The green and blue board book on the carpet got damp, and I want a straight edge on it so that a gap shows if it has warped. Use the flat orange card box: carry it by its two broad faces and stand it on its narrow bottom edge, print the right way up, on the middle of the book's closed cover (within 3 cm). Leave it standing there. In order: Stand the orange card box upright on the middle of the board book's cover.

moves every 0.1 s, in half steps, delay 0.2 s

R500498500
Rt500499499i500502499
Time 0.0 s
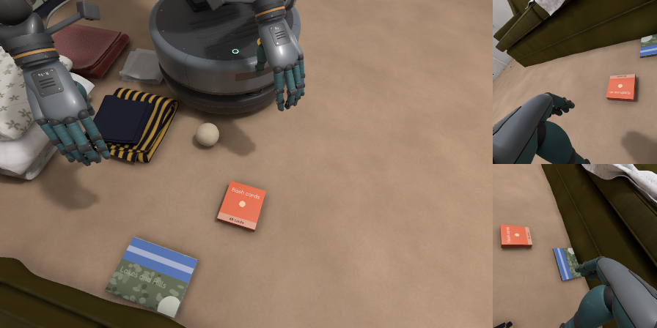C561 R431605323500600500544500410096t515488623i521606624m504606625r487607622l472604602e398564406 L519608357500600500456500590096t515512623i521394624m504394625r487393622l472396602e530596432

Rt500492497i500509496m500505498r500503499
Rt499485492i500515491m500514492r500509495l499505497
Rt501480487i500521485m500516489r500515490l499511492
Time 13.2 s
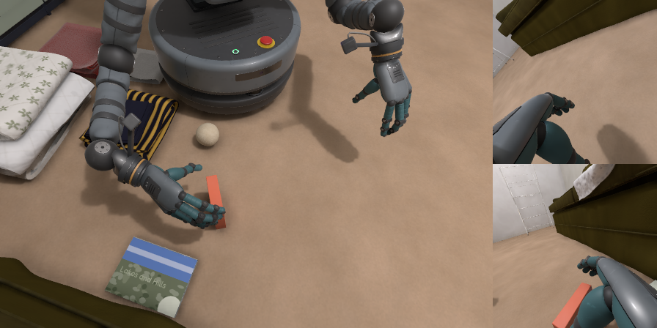C561 R485631305578558525544479413096t516480618i521613619m504614621r487615617l472611597e427607378 L585627354500600500456500590096t515512623i521394624m504394625r487393622l472396602e575606437

hold
R502486504491492507500t499502502i500499501m500497502r500498502l500492505
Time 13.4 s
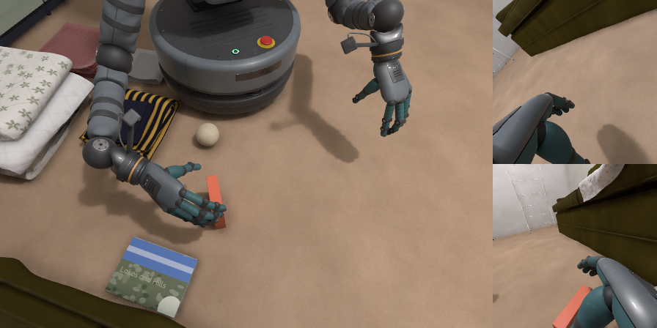C561 R484631305576560525546477414096t516480618i521613619m504614621r487615617l472611597e426607377 L585627354500600500456500590096t515512623i521394624m504394625r487393622l472396602e575606437

R502476506479484514500t499508504i500494504m500492504r500492505l501488508
R503474508473480516500t500512506i500490506m500488504r500488504l501488507
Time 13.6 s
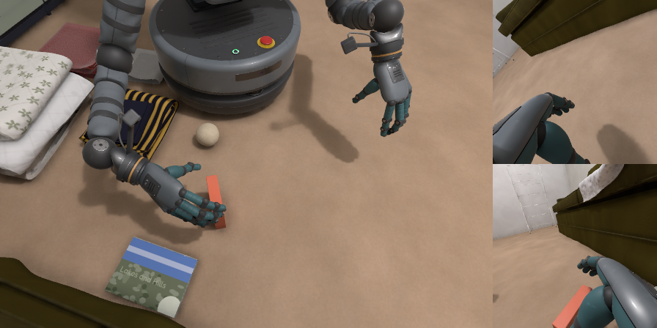C561 R484630305576560525546477414096t516480618i521613619m504614621r487615617l472611598e426607377 L585627354500600500456500590096t515512623i521394624m504394625r487393622l472396602e575606437

R505478510473480516500t500512504i500488505m500488502r500487503
R503482510475480518500t500509503i500488503m500490501r500489501l500496502
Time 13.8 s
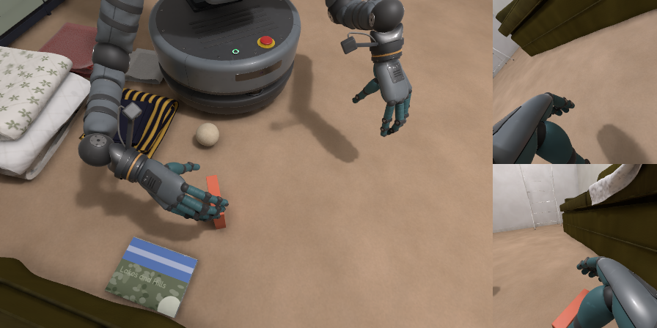C561 R485628306570567524554472420096t515484621i521610622m504609624r487610620l472602603e425606376 L585627354500600500456500590096t515512623i521394624m504394625r487393622l472396602e575606437

R503488510475480518500t500508501i500491501m500488501r500488500l500496502
R503490512473480516500t500504500i500490500m500488500r500489500l500493503
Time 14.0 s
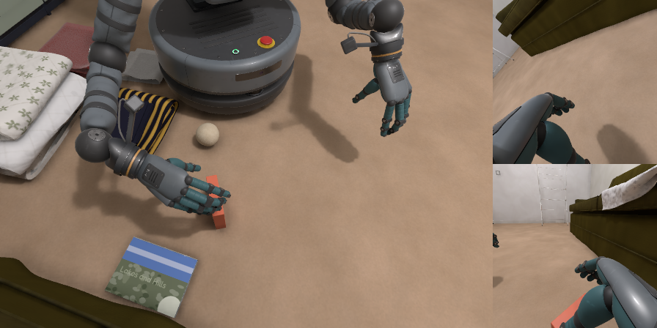C561 R485626307564574522562468428094t515492624i521602625m504601625r487601622l472598606e424605375 L585627354500600500456500590096t515512623i521394624m504394625r487393622l472396602e575606437

R505494512473480516500t500504500i500490500m500488500r500489500l500492503
R505498510475480516500t500508500i500490500m500488500r500488500l500489502
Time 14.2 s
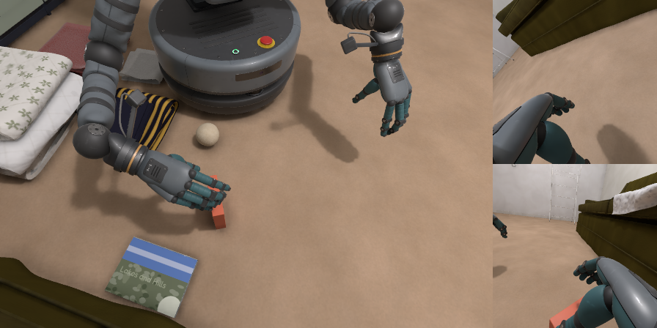C561 R485625308557580519569466436082t515497625i521595626m504593626r488593622l472595607e422603374 L585627354500600500456500590096t515512623i521394624m504394625r487393622l472396602e575606437

R503500510475482516500t500510500i500490500m500495500r500494500l500494501
R503504512475480516500t500509500i500492500m500495500r500495500l500496500
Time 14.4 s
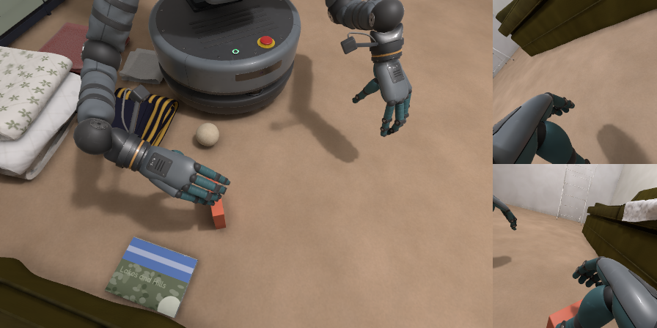C561 R485625309551585515576465445073t515499625i521588626m504586625r488587622l472589609e421603374 L585627354500600500456500590096t515512623i521394624m504394625r487393622l472396602e575606437

R503508510475480516500t500508500i500496500r500497500l500497500
R505508508473480516500t500500499i500500499m500499500
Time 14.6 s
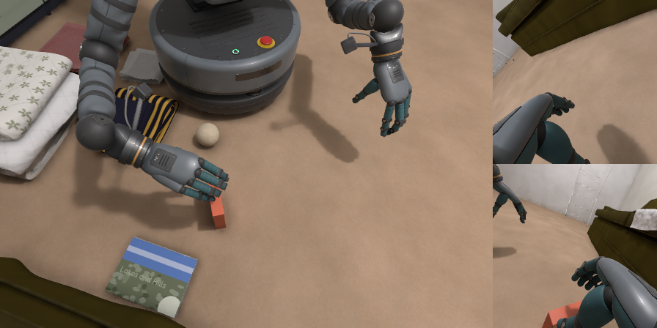C561 R485625310544589510582465454061t515506625i521582626m504581626r488582622l472584610e421602373 L585627354500600500456500590096t515512623i521394624m504394625r487393622l472396602e575606437

R505512508473480516500t500503499i500496499m500498499
R505516508475480514500t500500499i500499500m499499500
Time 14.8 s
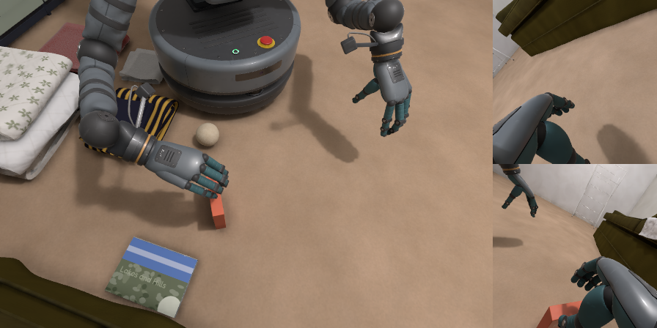C561 R485626310538592504587466464054t515510625i521580626m505579626r488580622l472582610e420601373 L585627354500600500456500590096t515512623i521394624m504394625r487393622l472396602e575606437

R505518508475480514500t500506500
R502518506473482516500t500508500i500497500m500498500
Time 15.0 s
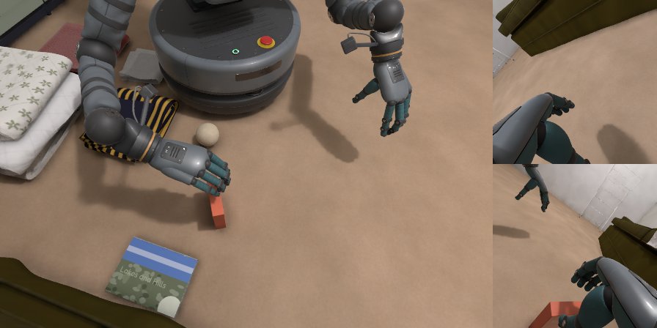C561 R485628311532595498591468475053t515510624i521578625m504579625r488579622l472581610e420601373 L585627354500600500456500590096t515512623i521394624m504394625r487393622l472396602e575606437

R502522504473482516500t500503500i500499500m501500500
R502524502473480516500t500501500i500501500m500501500
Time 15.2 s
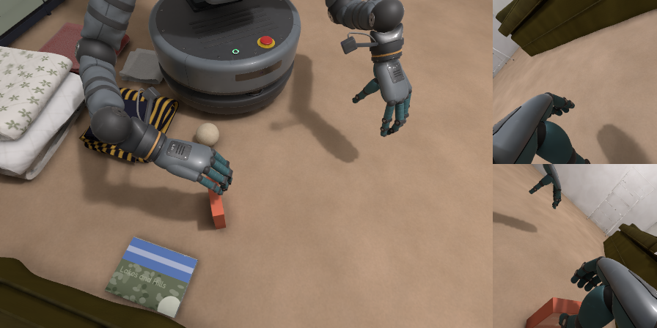C561 R486630311527596491595471485050t515513624i521578625m504578625r488579622l472581610e419601373 L585627354500600500456500590096t515512623i521394624m504394625r487393622l472396602e575606437

R502526502473480516500i500502500m500501500
R504526500473482514500
